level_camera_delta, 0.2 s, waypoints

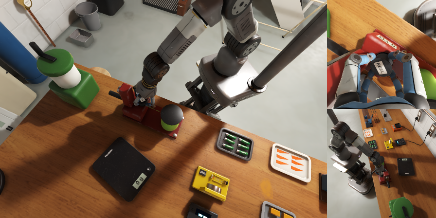R -64 623 338, -27 96 -2, 76 20 -62, 44, tips 0 -27 123, 29 0 123, 0 31 123, -29 0 123. Camera 721, 5 90 42, 100 -5 0

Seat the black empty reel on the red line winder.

R499500500500500500508t500495500i505500500m500505500r495500500
